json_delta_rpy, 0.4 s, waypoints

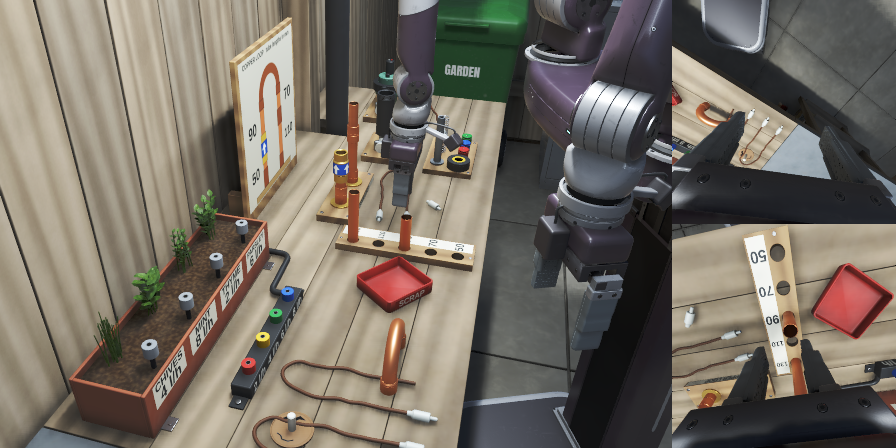R 357 -143 134, 2 0 -100, 39 92 1, 42. L 301 381 288, 1 0 -100, 0 100 0, 94. Base. Camera 628 869 744, -12 -83 -55, -99 14 0

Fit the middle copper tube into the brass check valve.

{"right": {"position": {"x": -8.8, "y": 18.3, "z": -5.7}, "rotation": {"roll": 0.2, "pitch": 1.6, "yaw": -0.5}, "grip": 0.42}, "left": {"position": {"x": -0.1, "y": -0.1, "z": 0.0}}, "base": {"forward": 0.0, "left": 0.1, "turn_left": 0.0}}
